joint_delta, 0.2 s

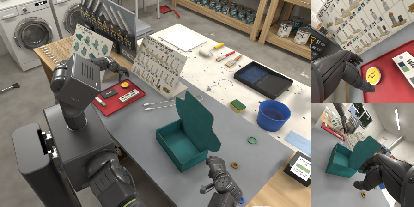R joints 30 76 -36 110 120 -44 -54, 470 -248 199, 17 33 -93, 43 82 37, 34, tips 13 16 104, 17 62 105, 4 62 105, -10 63 102, -23 64 92. L joints 40 79 -60 65 82 -33 14, 481 641 74, 0 -1 -100, -91 -42 0, 74, tips 13 4 105, 18 -82 105, 3 -83 105, -10 -82 102, -24 -83 89. Torso joints 789. Base. Camera 9 -597 1089, 36 63 -69, 86 -51 0

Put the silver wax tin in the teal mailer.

R500501501501501500500499t499500500m500500500r500499499l499500501 L493442462410588563378501t500499500m500500500r500500500l500500500 T499 B500500500
